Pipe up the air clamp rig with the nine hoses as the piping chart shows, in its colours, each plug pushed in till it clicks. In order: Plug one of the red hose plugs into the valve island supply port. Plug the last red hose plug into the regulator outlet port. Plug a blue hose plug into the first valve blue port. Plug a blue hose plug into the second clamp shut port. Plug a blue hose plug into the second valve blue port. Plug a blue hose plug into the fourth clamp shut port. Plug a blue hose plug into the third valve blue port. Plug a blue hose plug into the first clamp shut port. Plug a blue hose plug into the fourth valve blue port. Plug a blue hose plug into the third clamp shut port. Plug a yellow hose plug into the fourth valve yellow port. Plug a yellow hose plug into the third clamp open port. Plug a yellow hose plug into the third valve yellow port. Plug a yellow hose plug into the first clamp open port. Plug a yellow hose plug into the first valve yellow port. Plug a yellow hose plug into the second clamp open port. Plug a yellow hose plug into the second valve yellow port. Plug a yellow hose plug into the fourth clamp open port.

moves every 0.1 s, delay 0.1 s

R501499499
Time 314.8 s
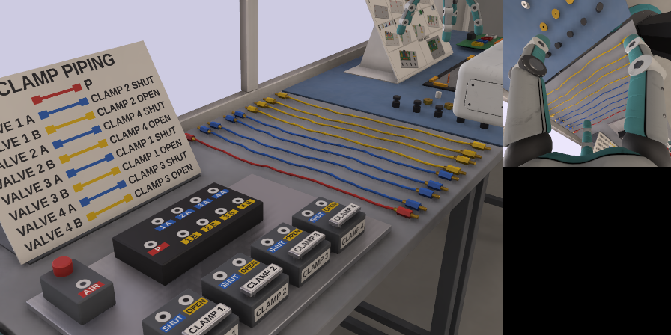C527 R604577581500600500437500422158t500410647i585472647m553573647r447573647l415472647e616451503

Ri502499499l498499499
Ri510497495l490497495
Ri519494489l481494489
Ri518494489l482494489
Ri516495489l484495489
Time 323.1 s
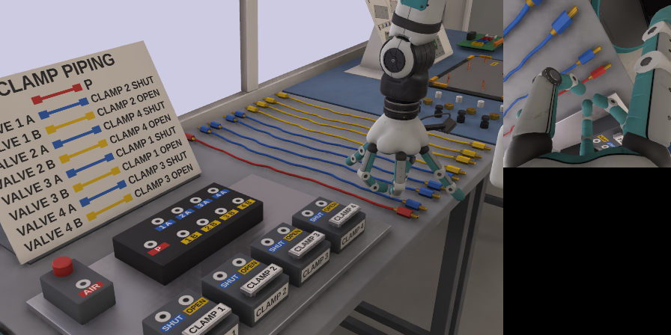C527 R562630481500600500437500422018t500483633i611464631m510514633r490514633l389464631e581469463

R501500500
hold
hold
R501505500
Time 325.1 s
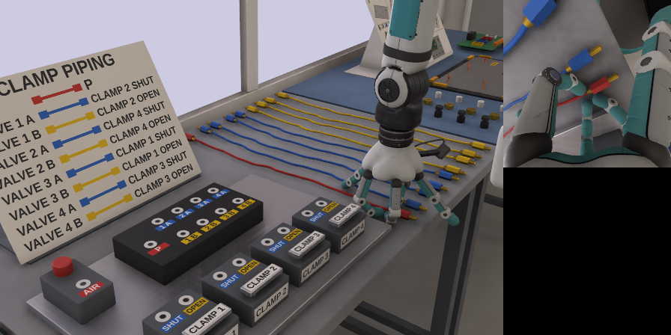C527 R561641478500600500437500422017t500483632i611464631m510513632r490513632l389464631e573478468

hold
Rt500504500m497496500
Rt500504501m497496501r503496501
Rt500504501
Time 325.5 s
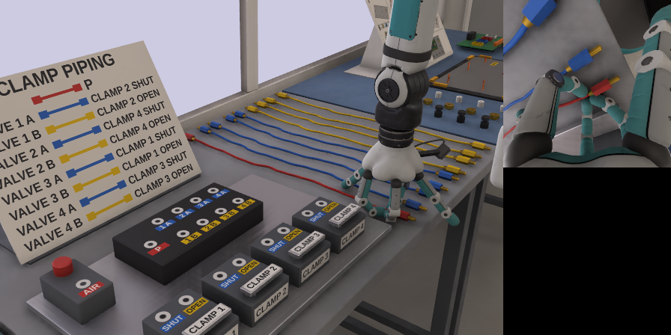C527 R561641478500600500437500422007t500488632i611464631m507509632r493509632l389464631e573478468

Rt500504500m497496500r503496500
Rt500505500m500501500r504495501
Rt500502499m500501499r505495501
Rt500501499r504496500
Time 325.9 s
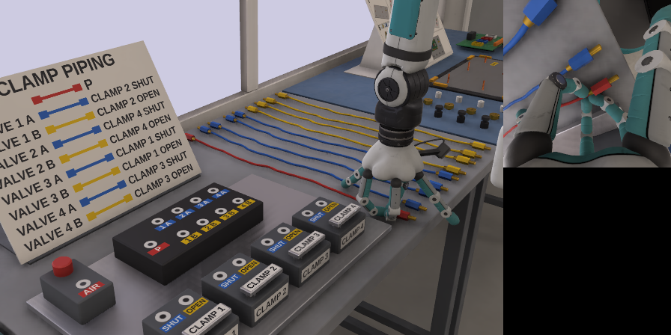C527 R561640478500600500437500422004t500490634i611464631m507509634r494507634l389464631e573477468

Rt500505495i501500499m495494496r504496495l499500499
Rt500510492i498501502m493491493r506494492l502501502
Rt500513489i495502504m491489491r507492490l505502504
R502498500t500513490i493502506l507502506
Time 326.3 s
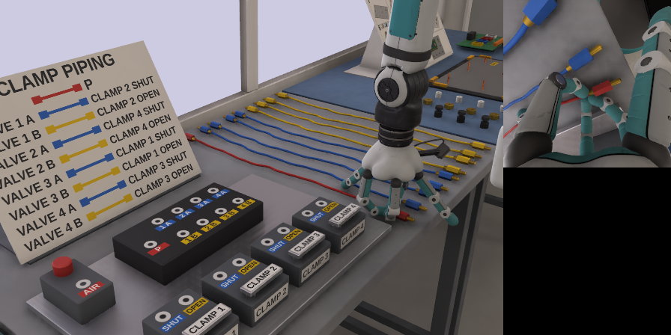C527 R561641478500600500437500422002t500491633i609465633m505507632r494506633l391465633e573478468

R502494499t500512491i493502505m493491492l507502505
R502491499t500510492i494502505m494492493r507493493l506502505
R501489500t500507495i494502504m496494496r505495495l506502504
R501488500t500506496i494502504m496495497r504496496l506502504
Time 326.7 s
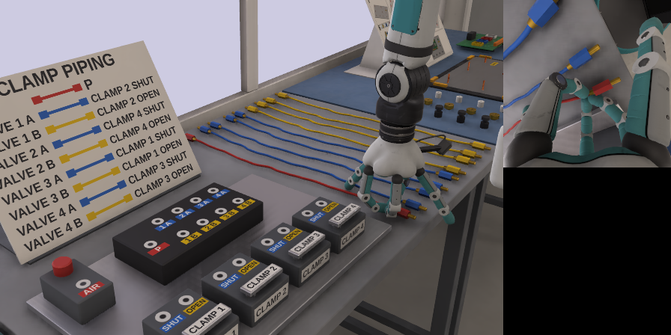C527 R561638478500600500437500422002t500491633i601467639m505507633r494506633l398467639e575475466

R502489500i497501502l504501502
R501491500i497501502m496495496l504501502
R501494500i497501502l504501502
Ri498500501l505502503
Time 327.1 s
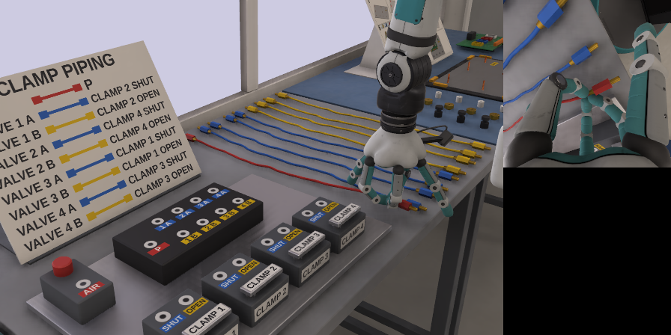C527 R561634478500600500437500422002t500491634i597469642m505507633r494507634l404469642e577472464

R501499500l505502503
hold
Ri499501500
R501497500500501500500
R501488500501504500500i498501501
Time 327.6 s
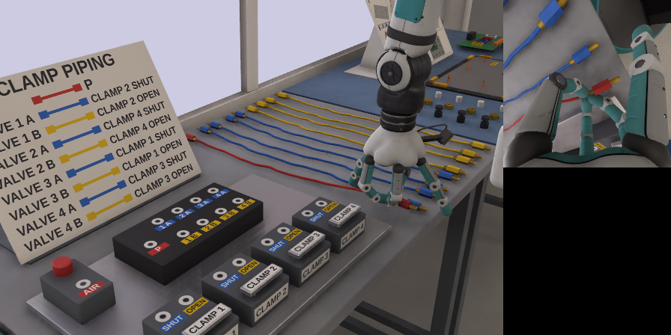C527 R561634478500600499437500422002t500491634i595469643m505507633r494507634l409471645e577471464

R500477499501507500500i496501502
R499463499500512500500i496501502
R499453499500515501500
R498448498501517501500t500507495i498501501r505495495
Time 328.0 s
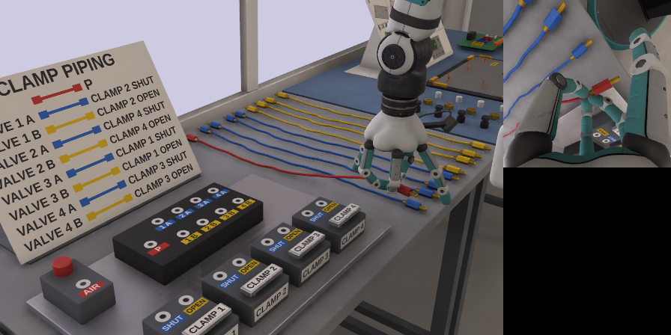C527 R560621478500600500427500432002t500491634i591470644m505507633r494507634l409471645e588460454

R497447497501517501500t500508494m495494495r505494494
R497447498501517501500t500509493m495493494r506493493
R497448498501517500500t500510492i499500500m494492493r506492492
R496448497501517500500t500511491m494491492r507492492
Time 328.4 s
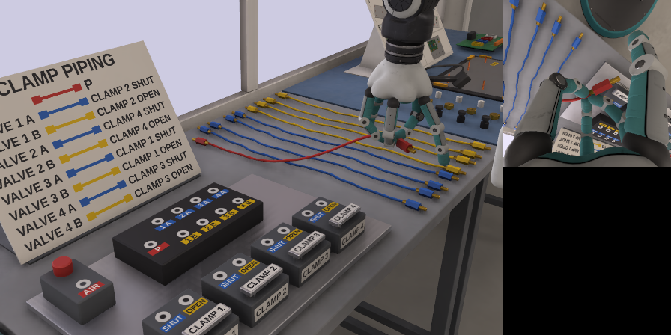C527 R559598477499600503412500453002t500491634i590471645m505507633r494507634l409471645e606450437

R495447498501518501500t500512490m493491491r508491491
R496447498501518501500
R496447498502517500500
R496447498502518500500
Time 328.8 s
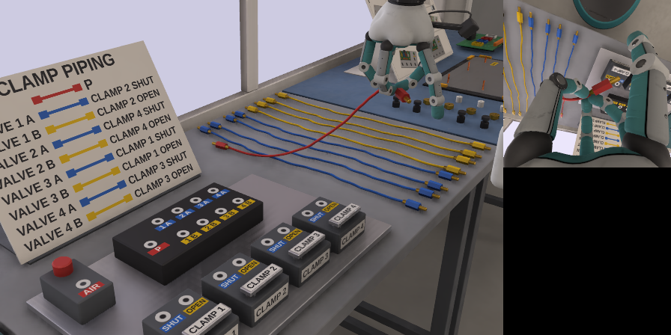C527 R557575476498600506402500479002t500491633i589471645m505507633r494507634l409471645e622447423

R496451498502519500500
R496472498505523500500
R495497498508526499500
R496524499509524498500
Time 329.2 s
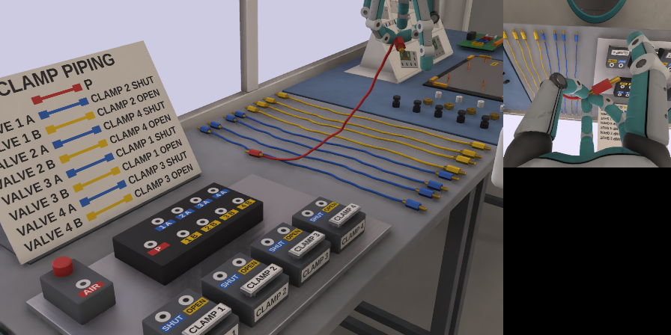C527 R555558474501599513401500512002t500491633i589471645m505507633r495507634l409471645e629448419

R497544500510520497500
R498552500510518497500
R499553499509517497500r507491491
R500552499508517497500
